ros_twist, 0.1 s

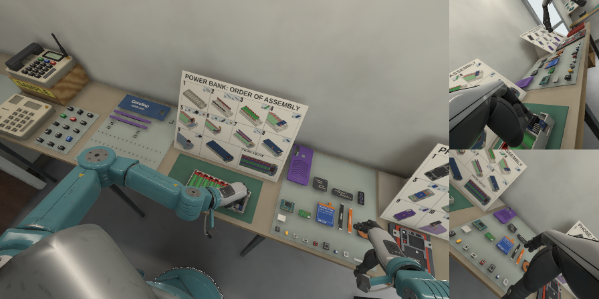R 400 -430 1007, 0 0 -100, 100 0 0, 96, tips 15 -12 123, 21 106 124, 4 106 125. L 457 -102 900, 20 -27 -94, -75 58 -33, 0, tips 21 -44 80, 17 -47 124, 6 -43 74. Base. Camera 202 -95 1620, 50 13 -86, 33 -94 5

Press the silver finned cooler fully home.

right_twist: {linear: {x: 0.000, y: 0.000, z: 0.000}, angular: {x: 0.00, y: 0.00, z: 0.00}}
right_gripper: {position: 0.096}
right_thumb: {thumb_x: 0.000, thumb_y: 0.000, thumb_z: 0.000}
right_index: {index_x: 0.000, index_y: 0.000, index_z: 0.000}
right_middle: {middle_x: 0.000, middle_y: 0.000, middle_z: 0.000}
left_twist: {linear: {x: 0.006, y: -0.006, z: -0.016}, angular: {x: -0.02, y: -0.08, z: -0.09}}
left_gripper: {position: 0.000}
left_thumb: {thumb_x: 0.000, thumb_y: 0.000, thumb_z: 0.000}
left_index: {index_x: 0.000, index_y: 0.000, index_z: 0.000}
left_middle: {middle_x: 0.000, middle_y: 0.000, middle_z: 0.000}
cmd_vel: {linear: {x: 0.000, y: 0.000}, angular: {z: 0.00}}
